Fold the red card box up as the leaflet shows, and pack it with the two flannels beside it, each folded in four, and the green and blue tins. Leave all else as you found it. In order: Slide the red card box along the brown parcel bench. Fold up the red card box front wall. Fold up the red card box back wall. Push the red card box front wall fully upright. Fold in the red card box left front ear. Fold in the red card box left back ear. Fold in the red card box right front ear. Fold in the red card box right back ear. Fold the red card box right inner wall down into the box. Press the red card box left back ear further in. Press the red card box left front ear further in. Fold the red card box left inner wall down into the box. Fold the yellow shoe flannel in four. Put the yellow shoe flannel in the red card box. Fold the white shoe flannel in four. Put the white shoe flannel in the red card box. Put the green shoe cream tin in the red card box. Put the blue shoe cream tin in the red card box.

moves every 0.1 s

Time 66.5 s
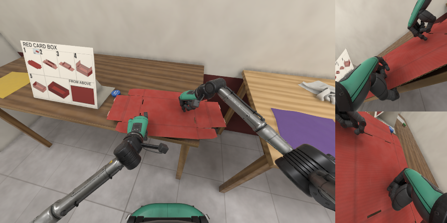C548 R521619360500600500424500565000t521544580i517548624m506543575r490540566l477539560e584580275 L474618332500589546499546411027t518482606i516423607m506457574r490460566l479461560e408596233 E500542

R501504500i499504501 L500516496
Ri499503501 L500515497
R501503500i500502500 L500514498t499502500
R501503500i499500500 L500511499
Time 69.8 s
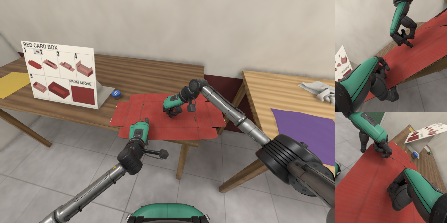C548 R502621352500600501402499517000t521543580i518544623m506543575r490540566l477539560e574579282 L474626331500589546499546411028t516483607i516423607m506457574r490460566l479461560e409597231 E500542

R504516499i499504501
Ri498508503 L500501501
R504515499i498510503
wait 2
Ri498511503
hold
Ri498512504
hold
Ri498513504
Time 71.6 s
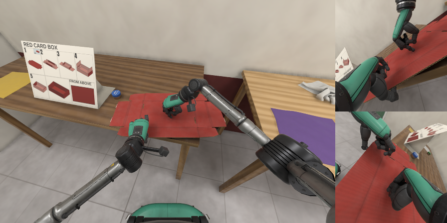C548 R502620352499600501402499517000t521544580i518545623m506543575r490540566l477539560e574579282 L475621331500589546499546411029t516484608i516423607m506457574r490460566l479461560e409596233 E500542

Ri498512504 L501487505t501498498
Ri497514505 L501489505
Ri497515505 L501491505t501497497
Ri498513504 L501494504
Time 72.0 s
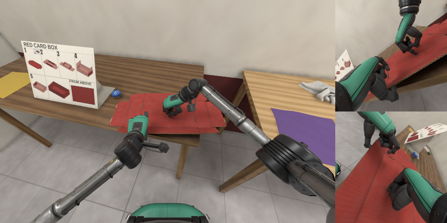C548 R502620352500600501402499517000t521544580i518545623m506543575r490540566l477539560e574579282 L475617333500589546499546411029t516483608i516423607m506457574r490460566l479461560e409596235 E500542

Ri497514504
hold
Lt501498497
Ri497515504 Lt500498497
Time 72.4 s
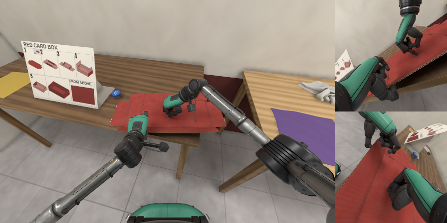C548 R502620352499600501402499517000t521544580i518545623m506543575r490540566l477539560e574579282 L475617333500589546499546411027t516482607i516423607m506457574r490460566l479461560e409596235 E500542

hold
hold
Ri497516504 L501495503
L501492505
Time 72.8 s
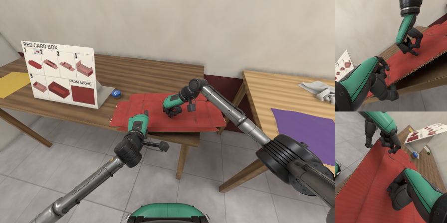C548 R503620352500600501402499517000t521544580i518545624m506543575r490540566l477539560e574579282 L475616334500589546499546411027t516482606i516423607m506457574r490460566l479461560e409596235 E500542

Ri497518504 L500490507
Ri497519504 L500490509
L500490511t500500497
Ri497519504 L500491513
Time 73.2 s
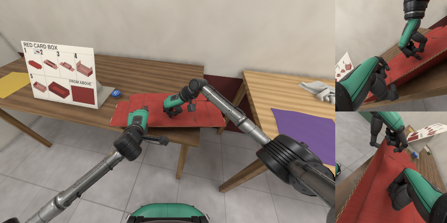C548 R503620352500600501402499517000t521544580i517546624m506543575r490540566l477539560e574579282 L475612337500589546499546411027t516482606i516423607m506457574r490460566l479461560e410597238 E500542

L499493515t500500498
Ri497520504 L499494516e502498514
L500496516
Ri497520504 L500498517t499500498
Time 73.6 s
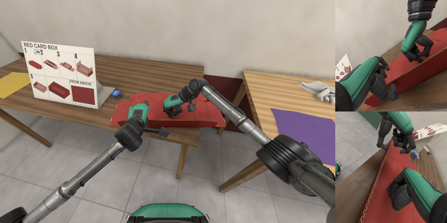C548 R503620352500600501402499517000t521544580i517547624m506543575r490540566l477539560e574579282 L475609343500589546499546411027t516482606i516423607m506457574r490460566l479461560e411596243 E500542

L499500517t499501498
Ri497520504 L499502516
L499503514
L499504512
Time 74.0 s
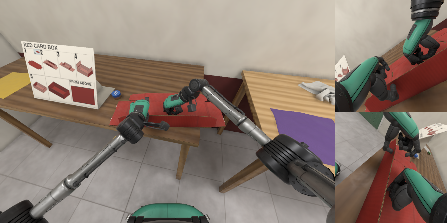C548 R503620352499600501402499517000t521544580i517548625m506543575r490540566l477539560e574579282 L475609348500589546499546411027t516482606i516423607m506457574r490460566l479461560e413596247 E500542

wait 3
Lt500501499
hold
Lt500502499
hold
hold
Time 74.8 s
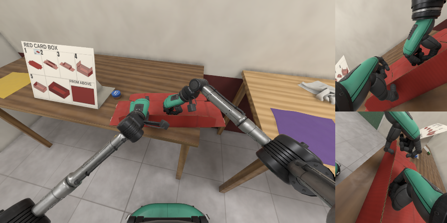C548 R503620352499600501402499518000t521544580i517548625m506543575r490540566l477539560e574579282 L475609349500589546500546411028t516483606i516423607m506457574r490460566l479461560e413596248 E500542

L499503498
L499503493
L498504490
L498505488
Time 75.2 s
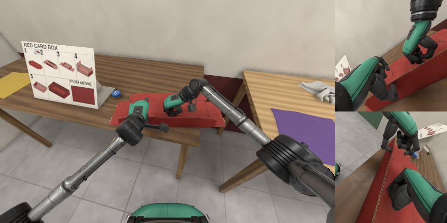C548 R503620352499600501402499518000t521544580i517548625m506543575r490540566l477539560e574579282 L475609345500589546500546411028t516483606i516423607m506457574r490460566l479461560e412596246 E500542

L499506487
L499507487
L499508489499500500500
L499509491e495499493
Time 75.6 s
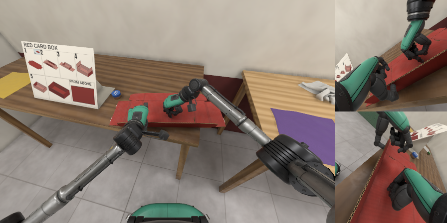C548 R503620352499600501402499517000t521544580i517548625m506543575r490540566l477539560e574579282 L475610339500589546500546411028t516483606i516423607m506457574r490460566l479461560e411597241 E500542

Le496499497
L500503500
hold
Ri497518504
hold
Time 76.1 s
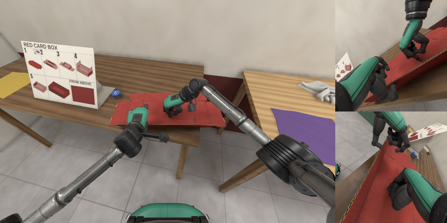C548 R503620352499600501402499517000t521544580i517548625m506543575r490540566l477539560e574579282 L475611338500589546499546411028t516483606i516423607m506457574r490460566l479461560e410596240 E500542

hold
Ri497520504 Lt500501499
Ri497521504
L499502503
Ri496521504 L499503504
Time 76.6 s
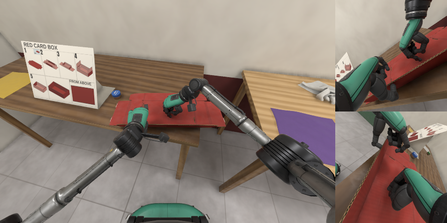C548 R503620352499600501402499517000t521544580i517550624m506543575r490540566l477539560e574579282 L475611338500589546499546411028t516483606i516423607m506457574r490460566l479461560e410596240 E500542

Ri497516504
Ri497515504
hold
hold
L500504498
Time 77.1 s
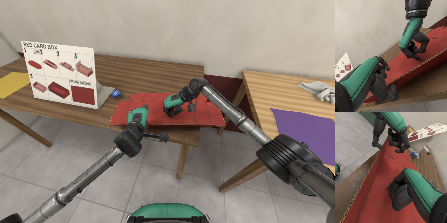C548 R503620352499600501402499517000t521544580i517549625m506543575r490540566l477539560e574579282 L475612338500589546500546411028t516483606i516423607m506457574r490460566l479461560e410596240 E500542

Ri497519503 L500508494
Ri497518503 L500512491
Ri498513503 L500513491t500501500
Ri498511504 L500514493t500501500
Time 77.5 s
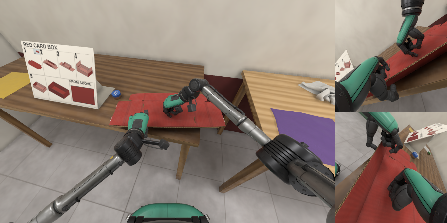C548 R503620352499600501402499517000t521544580i517550623m506543575r490540566l477539560e574579282 L475616334500589546500546411028t516483606i516423607m506457574r490460566l479461560e409596236 E500542

Ri498509503 L500512495t500500501
Ri498508503 L500508497t500499500
Ri499507502 Lr500500501
Ri499505502 Lt500500499
Ri499504502 L500501502
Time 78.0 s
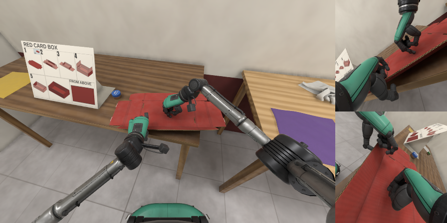C548 R502620352499600501402499517000t521544580i517547623m506543575r490540566l477539560e574579281 L475619332500589546499546411027t516482606i516423607m506457574r490460566l479462560e409596234 E500542

Ri499503502
Ri499507503
Ri499502501
Ri500500501
Ri500499500 L501500501
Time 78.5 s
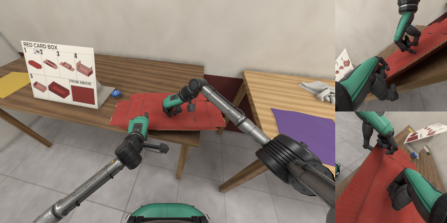C548 R502620352499600501402499517000t521544580i518546623m506543575r490540566l477539560e574579282 L475619333500589546500546411027t516482606i516423607m506457574r490460566l479462560e409597234 E500542

Ri500498500
Ri500497499
hold
Ri500501500
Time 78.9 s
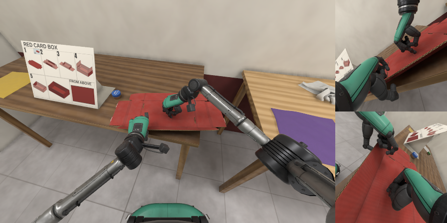C548 R502621352499600501402499517000t521544580i518543623m506543575r490540566l477539560e574579281 L475619332500589546500546411027t516482606i516423607m506457574r490460566l479462560e409597234 E500542

Ri500501500
R505513499i500500499
R504509502i500501500
R504508512498501498500
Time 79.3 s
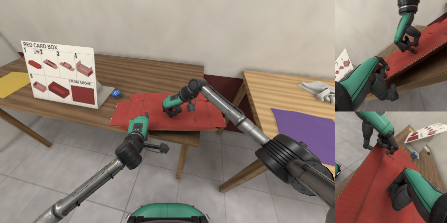C548 R502621352500600500402500517000t520543581i518543623m506543575r490540566l477539560e573579282 L475619332500589546500546411027t516482606i516423607m506457574r490460566l479462560e409597234 E500542

R504507528i500502500
R504508534i499504501
R502510527i499506502 L500501501
R502511517i498507502
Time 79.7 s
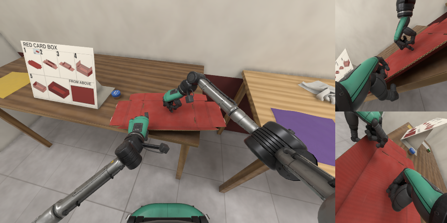C548 R502621363500600499402500518000t520542581i519540622m506543575r490540566l477539560e565573288 L475619332500589546500546411027t516482606i516423607m506457574r490460566l479462560e409597234 E500542

Ri498508503
R504511504500501499500i498509503
Ri498510503
Ri498511504 Lr500500499
R503513502i498512504
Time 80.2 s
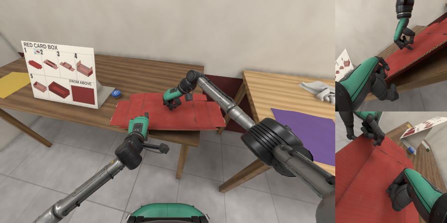C548 R502621364500600499402501518000t520542581i519540622m506543575r490540566l477539560e563572290 L475619332500589546499546411027t516482606i516423607m506457574r490460566l479462560e409597234 E500542

R503516502i497513504
R504517502i497514504 Ll500499500
R504516502i497516505
Ri497517505
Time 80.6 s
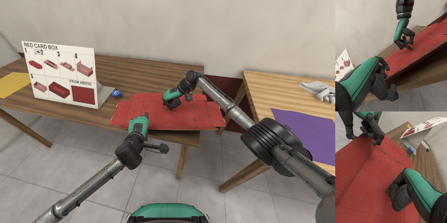C548 R502621365500600499402500518000t520542581i519540622m506543575r490540566l477539560e563572290 L475619333500589546499546411027t516482606i516423607m506457574r490460566l478461560e409597235 E500542

R503515502i496517505
Ri496518505
Ri496519506 Lr500500501
Ri496520506
Ri496521506
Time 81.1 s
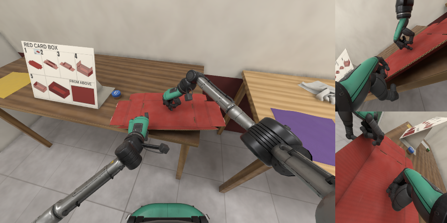C548 R502621365500600499402500518000t520543581i518541622m506543575r490540566l477539560e563572290 L475619332500589546499546411027t516482606i516423607m506457574r490460566l478461560e409597234 E500542

Ri496522506
R504515501i495526506
Ri495527507
R503515501i495527506 L501500504
Ri495527506 L501496506
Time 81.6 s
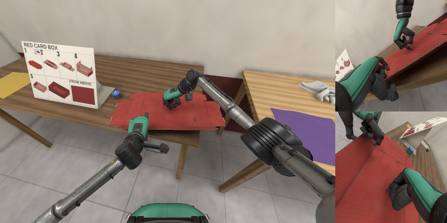C548 R502621365500600499402501518000t521544580i518543623m506543575r490540566l477539560e563572290 L475618333500589546499546411027t516482606i516423607m506457574r490460566l478461560e409597235 E500542

Ri495528506 L501493508
Ri495528506 L501491509
L501491511
L500491513
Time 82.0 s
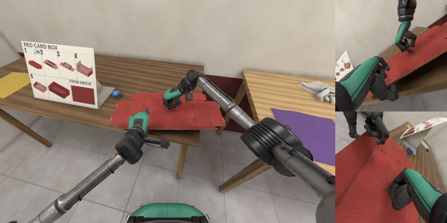C548 R502621365500600499402500518000t521544580i518544623m506543575r490540566l477539560e563572290 L475614335500589546499546411028t516482606i516423607m506457574r490460566l478461560e410597238 E500542

L500491515
R501515501 L500492516e502498514
Ri495526505 L500493518
Ri495525505 L500496519498500500500
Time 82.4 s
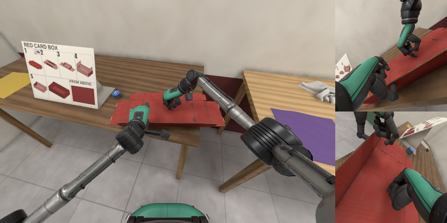C548 R502621365500600499402500518000t521544580i518545623m506543575r490540566l477539560e563572290 L476611341500589546499546411028t516483606i516423607m506457574r490460566l478461560e412597243 E500542

Ri495527505 L500499518496500500500
Ri495524506 L499501518495500500500
Ri496522506 L499504517494500500500
Ri496520506 L500506516494500500500t500499500
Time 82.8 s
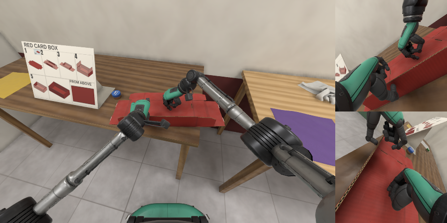C548 R502621365500600499402500518000t521544580i518547623m506543575r490540566l477539560e563572290 L475610348500592540499540408028t516483607i516423607m506457574r490460566l478461560e414596249 E500542

R501515500499500499500i496518505 L500508516493500500500
Ri497516505 L500509515493500500500
Ri497515505 L500510514494500500500
Ri497514504 L500510512494500500500t501500500
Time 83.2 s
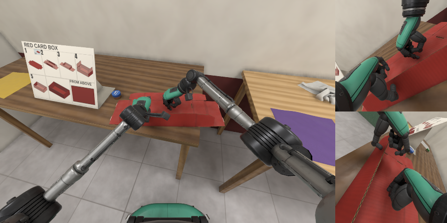C548 R502621365500600500402500518000t521544580i518545623m506543575r490540566l477539560e563571290 L476613352500595531499531405028t515483607i516423607m506457574r490460566l478461560e417595255 E500542

Ri497514504 L499511511494500500500
L499512510495500500500
L500513509496500500500
Ri497516504 L500513508496500500500t501500500
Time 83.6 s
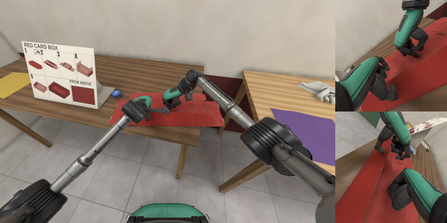C548 R502621365500600500402500518000t521544580i518544623m506543575r490540566l477539560e563571290 L476616355500597524499524403028t516482606i516423607m506457574r490460566l478461560e419595259 E500542

L499513507496500500500
Ri497516504
R501516500i497516504
Ri497517504 Lt502500500
hold
Ri497518504
hold
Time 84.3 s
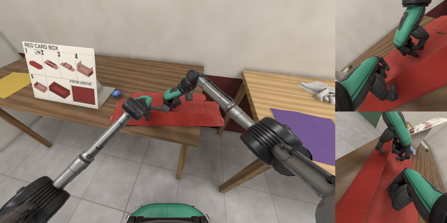C548 R502621366500600500402500518000t521544580i518545624m506543575r490540566l477539560e563571291 L476616356500598521499521402028t516483606i516423607m506457574r490460566l478461560e420594261 E500542

Ri497519504
hold
Ri496519504
Lt503500500
Ri496520504 L499512504501499500500
L499513504502499500500
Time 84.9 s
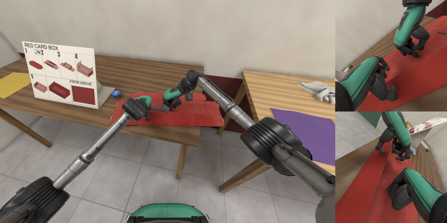C548 R502621366500600500402500518000t521544580i518546624m506543575r490540566l477539560e563572291 L476616356501598522500522402028t516482606i516423607m506457574r490460566l478461560e420594260 E500542

Ri496521504 L499512502504499500500
L499508499505499501500
L499505496506500501500
Ri496522504 L499502493506500500500e491502488
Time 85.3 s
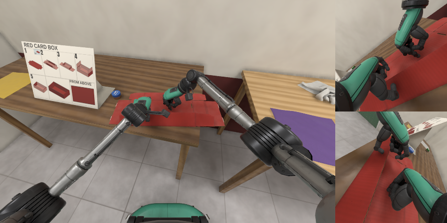C548 R502621365500600499402500518000t521544580i518545624m506543575r490540566l477539560e563571290 L475616354500596529500529404027t518482606i516423607m506457574r490460566l478461560e419595257 E500542

L499498490507500500500
L499496489507499500500
Ri496523505 L500498488507500500500t500501500
L500499487507500500500t499501500
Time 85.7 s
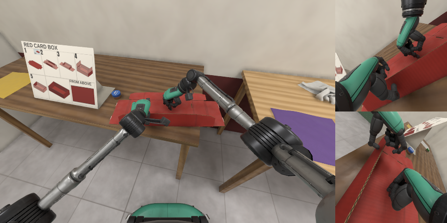C548 R502620365500600499402500518000t521544580i518546624m506543575r490540566l477539560e563571290 L475613349500592539500539408028t518483606i516423607m506457574r490460566l478461560e415596251 E500542

Ri496524505 L499500487506500500500
Ri496525505 L499502486505500500500t498501500
L500504486504500500500t498500500
L500506486
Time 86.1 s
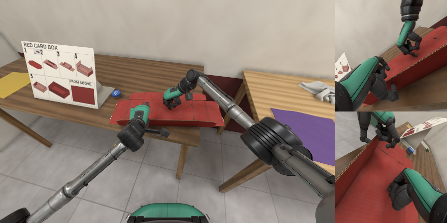C548 R502620365500600499402500518000t521544580i518546624m506543575r490540566l477539560e563571290 L475613342500589546500546411029t516483607i516423607m506457574r490460566l478461560e412597243 E500542

Ri496526505 L500508488
R501516499 L500509490
L499508494
L500506498
